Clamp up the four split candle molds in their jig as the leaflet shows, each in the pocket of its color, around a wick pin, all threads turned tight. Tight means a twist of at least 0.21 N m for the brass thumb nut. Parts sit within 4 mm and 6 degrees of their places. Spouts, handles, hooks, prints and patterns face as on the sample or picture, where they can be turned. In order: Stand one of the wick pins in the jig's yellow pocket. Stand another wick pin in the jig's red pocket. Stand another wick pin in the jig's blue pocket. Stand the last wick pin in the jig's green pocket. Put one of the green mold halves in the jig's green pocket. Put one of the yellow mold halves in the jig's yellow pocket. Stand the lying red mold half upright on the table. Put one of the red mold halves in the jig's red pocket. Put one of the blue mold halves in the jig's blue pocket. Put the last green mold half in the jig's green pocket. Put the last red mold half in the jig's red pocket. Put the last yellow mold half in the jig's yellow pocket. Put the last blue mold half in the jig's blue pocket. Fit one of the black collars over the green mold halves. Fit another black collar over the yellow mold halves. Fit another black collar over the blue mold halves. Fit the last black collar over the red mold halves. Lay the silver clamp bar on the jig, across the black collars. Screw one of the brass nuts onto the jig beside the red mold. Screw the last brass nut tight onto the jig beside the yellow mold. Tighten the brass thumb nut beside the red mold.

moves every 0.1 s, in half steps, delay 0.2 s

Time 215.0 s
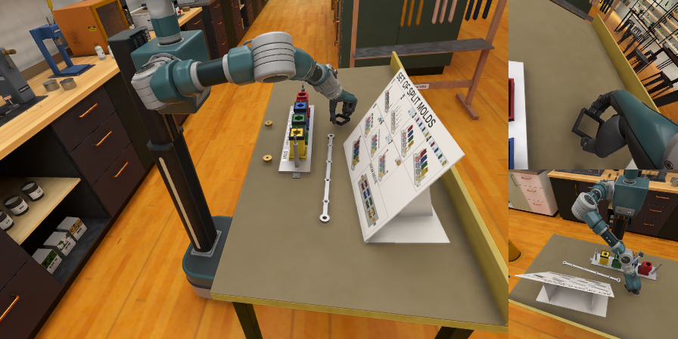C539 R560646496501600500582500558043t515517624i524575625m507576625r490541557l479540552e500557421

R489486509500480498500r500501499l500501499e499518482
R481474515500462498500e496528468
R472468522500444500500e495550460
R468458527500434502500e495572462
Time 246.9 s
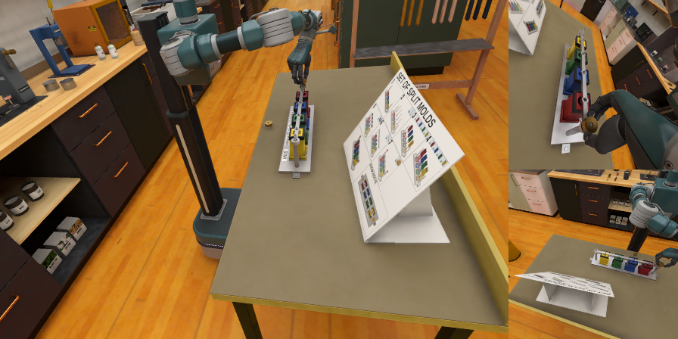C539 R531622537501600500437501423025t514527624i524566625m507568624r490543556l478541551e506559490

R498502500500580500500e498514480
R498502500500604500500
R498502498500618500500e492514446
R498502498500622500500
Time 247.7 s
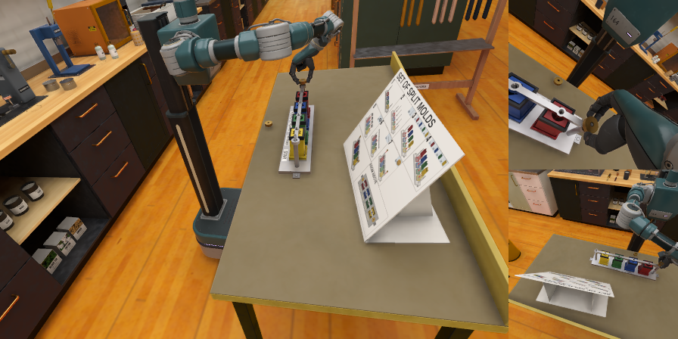C539 R531622537501600499410502543024t513527624i524566625m506567625r490543556l478541551e502564470

R496502500500620500500e445474410
R496502500502620500500
R496502500502614500500e443440440
R496502502502610500500e452408472
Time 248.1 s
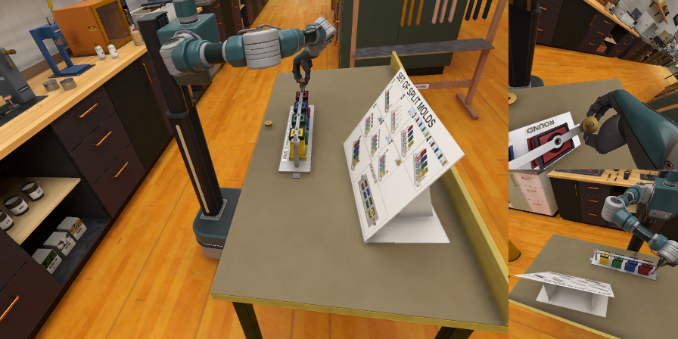C539 R531622537501600499470502595024t514527624i524567625m506567625r490543556l478541551e491559452

R496502502500596500500
R496502502500584500500e473376540
R496502504500574500500
R496502504500564498500
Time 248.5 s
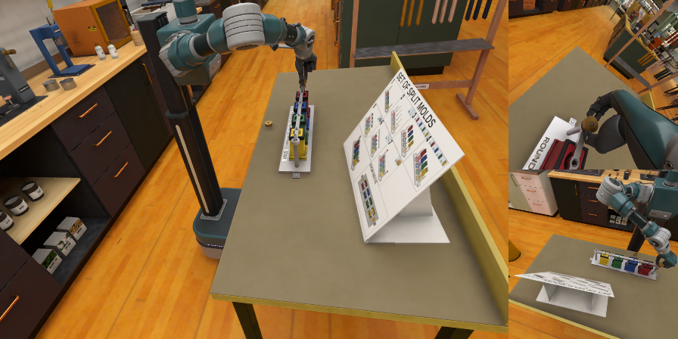C539 R531622536500600499536500593024t515528624i524567625m506568625r490543556l478541551e484539451

R496502504500544498500
R496500502498526500500
R490504501498514504500e496480532
R488506501498512506500e504516476
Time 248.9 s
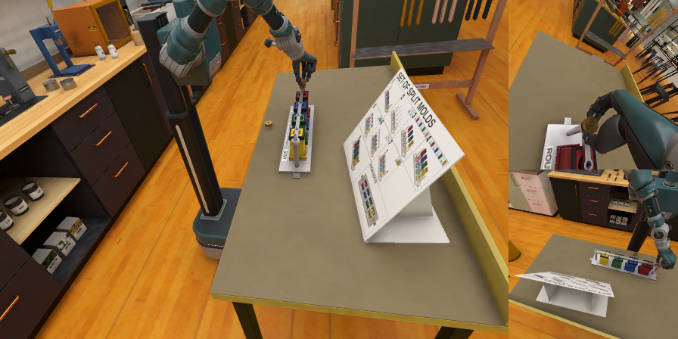C539 R531622536501600499564500576024t515527624i524566625m506567625r490543556l478541551e479514474

R496504500500516500500e510538445
R498502500500518496500t504511497i498492498m500493498
R500500500500516496500
R498502502498516500500
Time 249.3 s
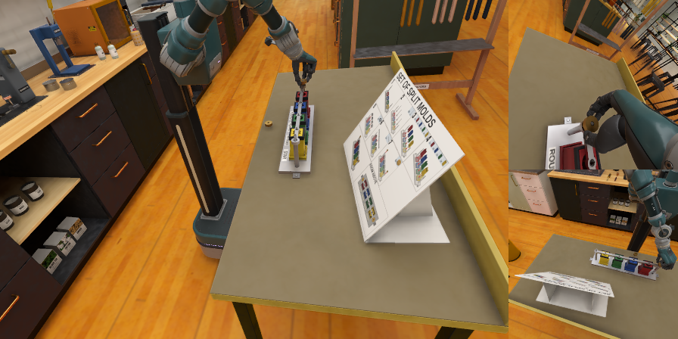C539 R531622536500600500572500570024t516528624i524567625m506568625r490543556l478541551e480519467

R498502502498516500500
R498502500500516500500
R498502500500514500500
R498502500498514500500t501511497i499492498
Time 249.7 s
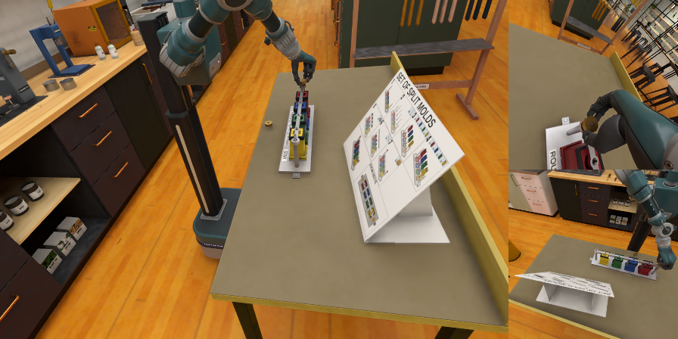C539 R531622536500600500579500561024t517528624i524567625m505567625r490543556l478541551e481523463

R498502500498514500500
R498502500500516500500
R498502500500516500500
R498502500498534500500t500511497
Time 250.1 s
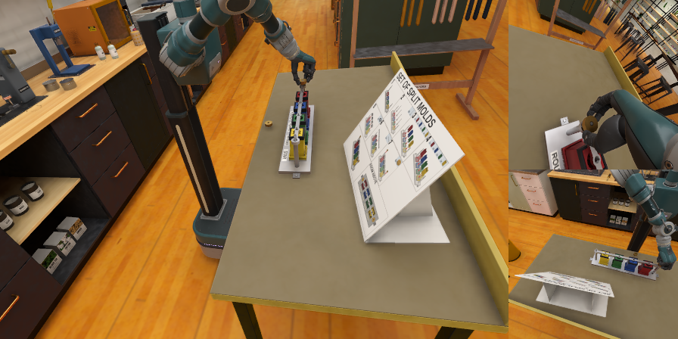C539 R531622536500600500585500552024t517528624i524567625m505567625r490543556l478541551e482525462

R498502500498572500500e524510528
R500502500498604500500
R502502498498618498500e556542554
R502502498498620498500e568576547
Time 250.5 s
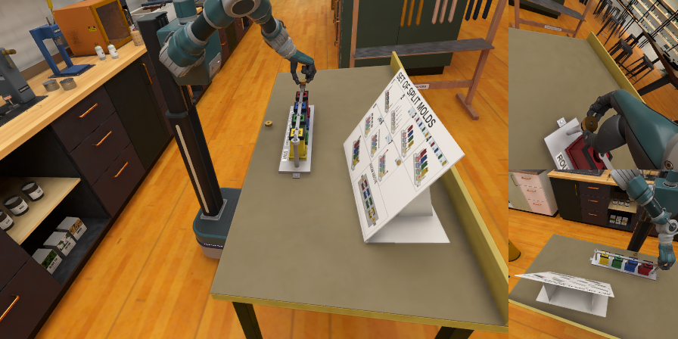C539 R531622536500600500599500513024t517528624i524567625m505567624r490543556l478541551e486526467

R502502496498622500500t499512497m501496498
R500502498498622500500
R498500502498622500500i499495499m500499500
R498502502498620500500
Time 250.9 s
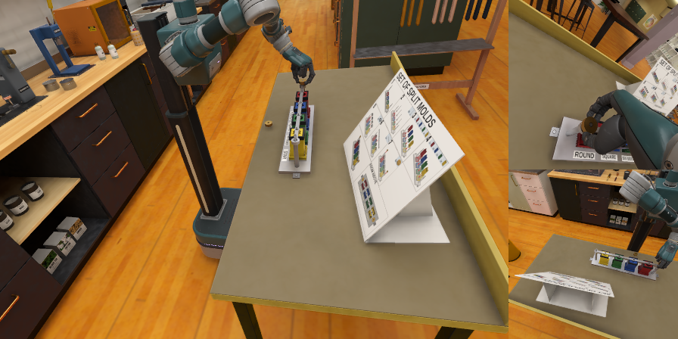C539 R531622536501600500577500436024t515525624i524565625m506564623r490543556l478541551e497537479

R498500502498620500500t502515497e534566548
R498500500498608500500e530576524
R498502498498582500500t504514497m500497499
R496502500498558502500e493462545
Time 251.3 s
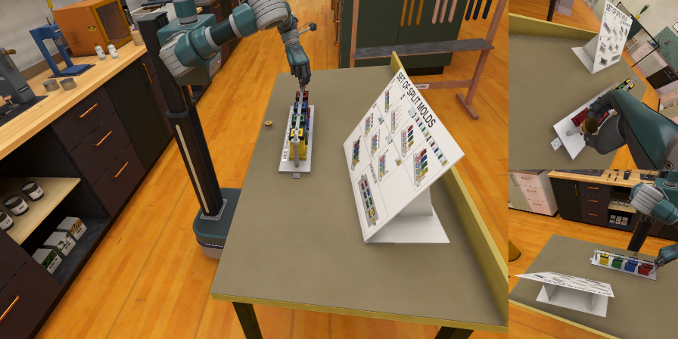C539 R531622537502600500508500400024t513527624i524565625m506566624r490543556l478541551e504548489

R496502500500550500500e470398579
R498500500500550500500e459388593
R498500500500552500500e461422591
R498500500500554500500e465446591
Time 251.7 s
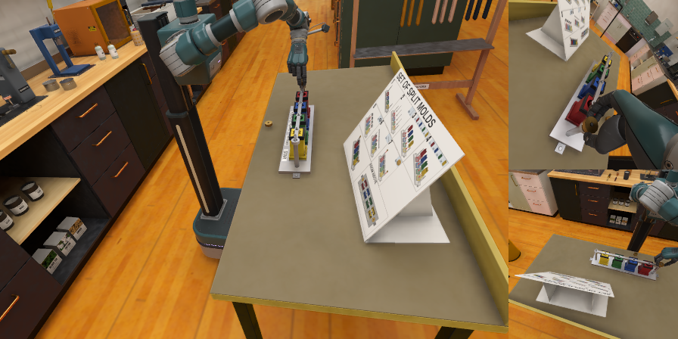C539 R531622537501600499471499404024t514526624i524566625m506566624r490543556l478541551e500536501

R500500500502548498500e471468572
R500500500502528498500
Rt504513497i498493498
hold
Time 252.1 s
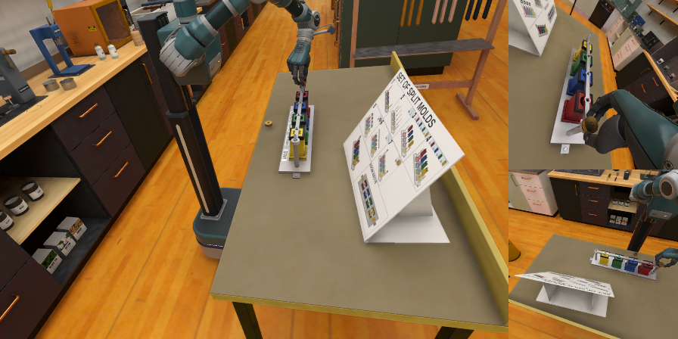C539 R531622537502600499443500418024t514527624i524566625m506566624r490543556l478541551e494528515

R498500500
Rt504510498i499495499
R498500500500498500500t501504499i500498499m500499499
R496500498500492500500t499500500i500501500m500501500
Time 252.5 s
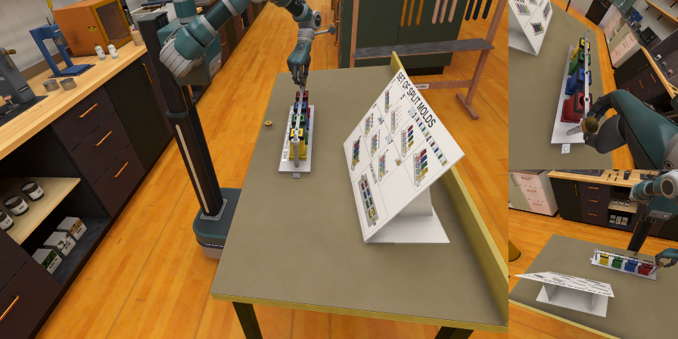C539 R531622537502600499443500418024t514527624i523566625m506566624r490543556l478541551e494528515

R496500498500472500500t499499500e507504481
R496500498500452500500t500498500i500502500m500502500e511506465
R496502498500422502500t500498500i500502500m500503500e517514440
R498500498500398500500t500495500i500505500m500506500r500500501l500500501e520524418
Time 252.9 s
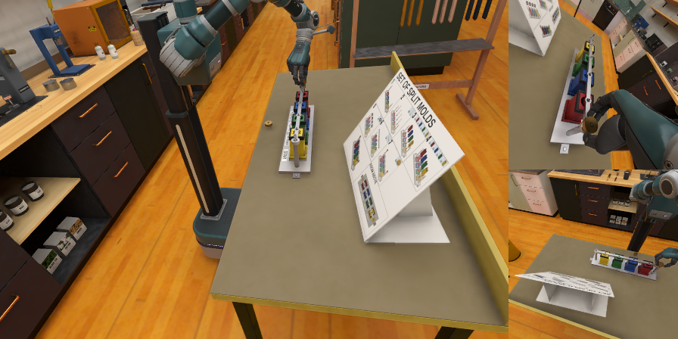C539 R531622537501600499458500409029t514524624i524568625m506568624r490543556l478541551e495528511

R498500498500384500500t500494500i500506500m500505501r500500503l500500503e522540398
R500500498500380498500t501496500m501504501r500497505l500499503e519552388
R502500500500380498500r500498506l501498505e504532399
R502498502500382498500r500499503l500499503
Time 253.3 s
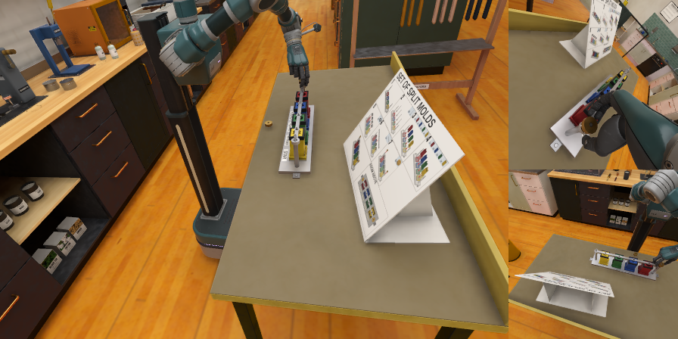C539 R531622536500600500532500405040t514519624i524574625m506574625r490542559l478541553e499535492

R500496502500382498500r500500502l500500503
R498498502500382498500r500500502l500500502e465490404
R498500500500380500500
R498500500500382500500r500500502l501500501e454504397
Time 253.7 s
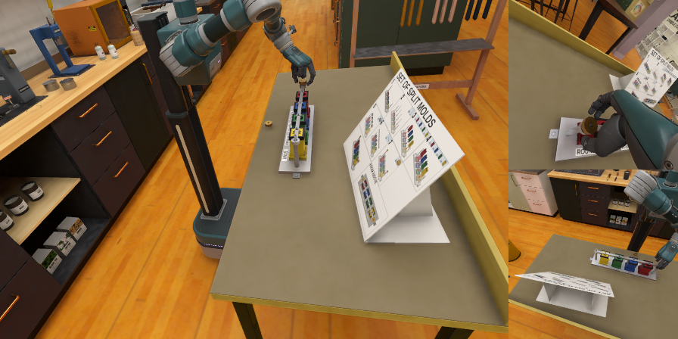C539 R531622537501600499591499459041t515518624i524575625m507574625r490540563l478540558e495535474

R500500500502386500500r500500502l501500501
R500500500502392500500r500500502e456506429
R500502502500408500500l500499501
R502498504500426500500
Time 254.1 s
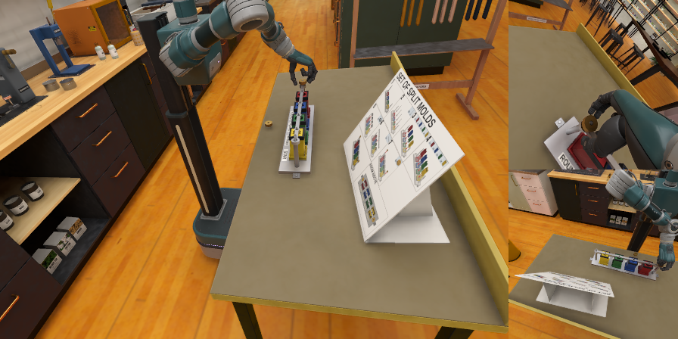C539 R531622536500600499593500537041t515518624i524575625m507574625r490540565l479540559e486536456

R500500504500440502500
R502498502502446500500
R500500500502446500500e498534474
R500500500500444500500e506584451
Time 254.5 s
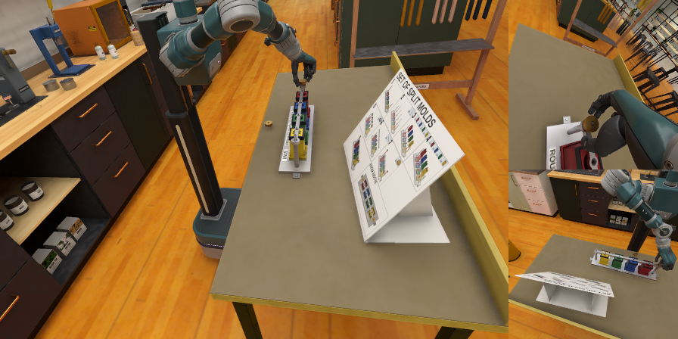C539 R531622536500600499567501574041t515518624i524575625m507574625r490540566l479539560e483534454

R498500500500440500500e512620447
R498500500500438500500e513624459
R498502500500430500500e519628481
R498500502498412500500e529624506
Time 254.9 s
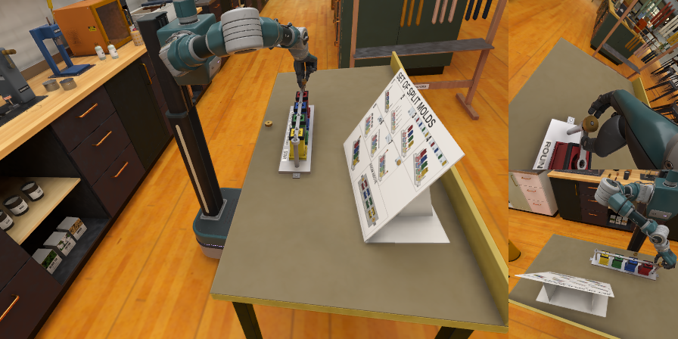C539 R531622536500600499533501594041t515518624i524575625m507574625r490540566l479539560e484553445

R498500502500398500500
R498500504500386500500
R498500504500382500500e558526582
R498500504500378500500
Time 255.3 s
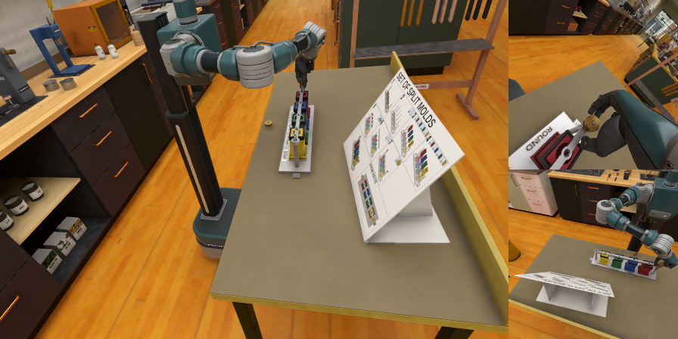C539 R531622536500600499468501595041t515518624i524575625m507574625r490540566l479539560e492572450

R498498504500378500500e556492600
R498498504498380500500
R498498502498380498500e540470601
R498500502498380498500e529444596
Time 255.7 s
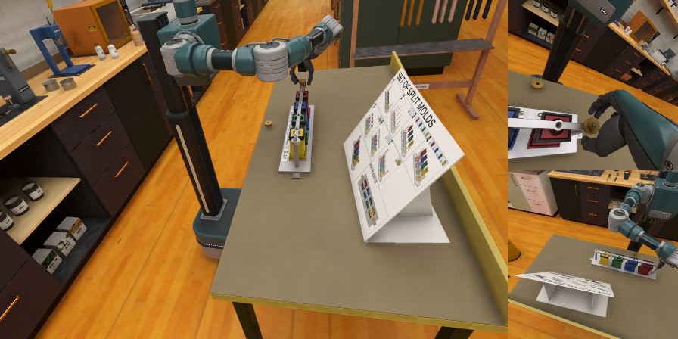C539 R531622536500600500409500541041t515518624i524575625m507574625r490540566l479539560e502572469

R500498502498380498500e519430587
R500498502498380498500e512444575
R500498500498384500500
R500498498498404500500
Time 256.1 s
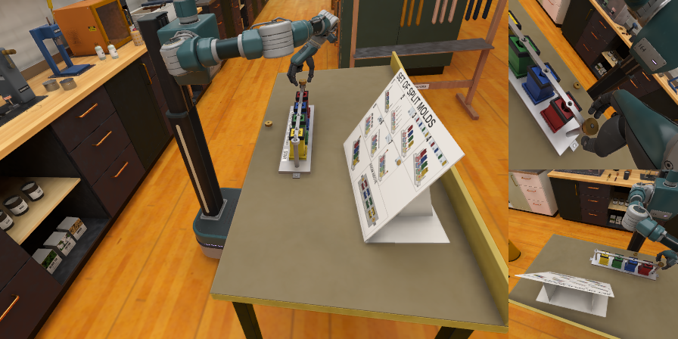C539 R531622537501600500408501460041t515518624i524575625m507574625r490540566l479539560e506562485

R498500500498432500500
R498500500498464498500
hold
R500500500500498500500
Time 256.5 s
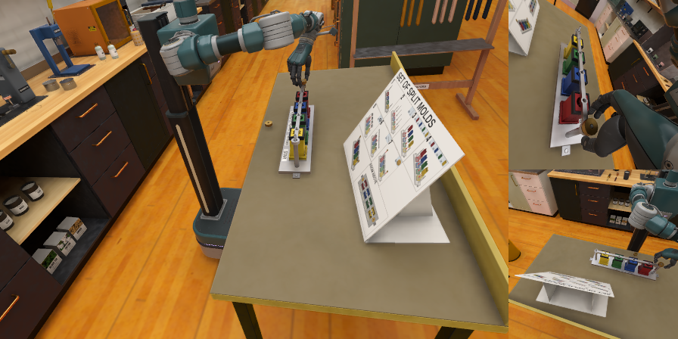C539 R531622536501600499439499420041t515518624i524575625m507574625r490540566l479539560e506560489

R498500502
Rt500501500m500499500
R496498504500504498500t500506500i500494500m500494500
R498498506502510498500t500512500i500489500m500488500
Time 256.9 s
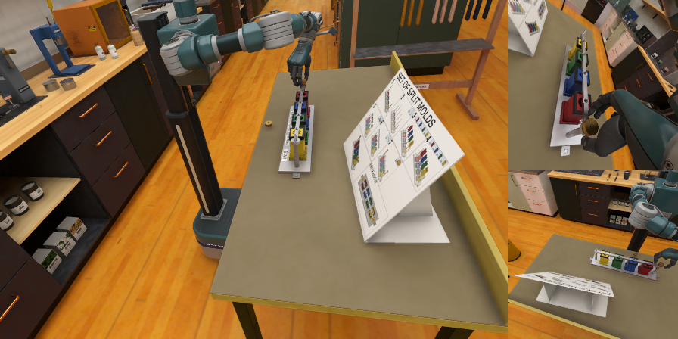C539 R531622536501600499440499420041t515519624i524575625m507574625r490540566l479539560e506560489

R498500506502520500500t500512500i500489500m500488500e500502500
R498500502500532500500t500500499i500501500m500500499
R498500502500546500500t501504498i499501499m500500498r500500499l500500499
R498502502500562500500t502511496i499497498m499497497r500500497l501500497e501530482
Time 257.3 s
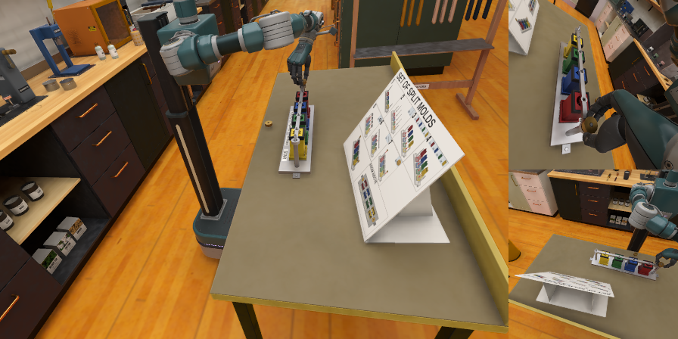C539 R531622537501600499431500428026t514525625i524567626m507566626r490540566l479539560e506560489

R500500500500584500500t502516496i499494498m499494498
R498500498500606500500t502512497i499495499m500495498r500500497l501501497
R498500498500620500500t502513497i499495499m500495498r500500497l501501497e487516435
R498498498500624500500r500500497
